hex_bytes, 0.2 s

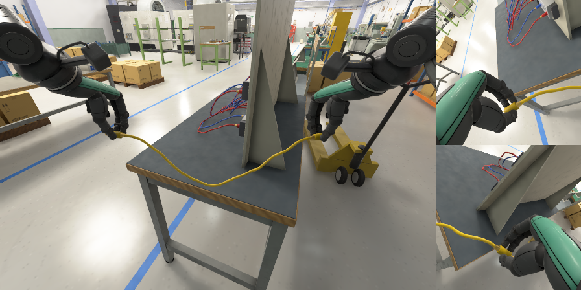R 235 206 367, 8 100 1, -20 0 98, 9, tips 15 35 124, 23 60 125, 6 59 125, -10 43 56, -22 42 51. L -233 203 370, -1 100 0, -17 0 -99, 9, tips 15 -35 124, 24 -58 126, 6 -59 125, -10 -42 56, -22 -41 51. Base. Head 0 28. Camera 498, 0 54 84, 100 0 0

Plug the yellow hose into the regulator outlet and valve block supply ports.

800800800800800800FFF800800800800800800800800800800800800800800800800800800800800800FFF80080080080080080080080080080080080080080080080EA0F760800800
